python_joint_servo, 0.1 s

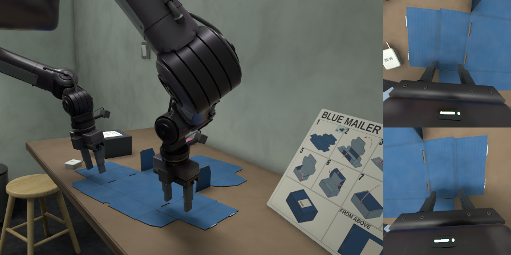R joints 16 41 -54 94 -44 -47 98, 398 -156 40, 21 9 -97, 2 -100 -9, 56. L joints 13 44 -50 94 -44 -44 96, 396 189 40, 21 -9 -97, 0 -100 9, 56. Torso joints 936. Base. Camera -223 -714 427, 74 63 -23, 65 -76 4
right.servo_j([0.282, 0.708, -0.949, 1.632, -0.761, -0.815, 1.704])
right.gripper.move(0.056)
left.servo_j([0.223, 0.768, -0.875, 1.649, -0.762, -0.775, 1.670])
left.gripper.move(0.056)
torso.move(0.936)
base.move(0.000, 0.000, 0.000)

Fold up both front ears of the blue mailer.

right.servo_j([0.242, 0.732, -0.999, 1.631, -0.648, -0.785, 1.654])
left.servo_j([0.174, 0.788, -0.918, 1.649, -0.638, -0.754, 1.609])
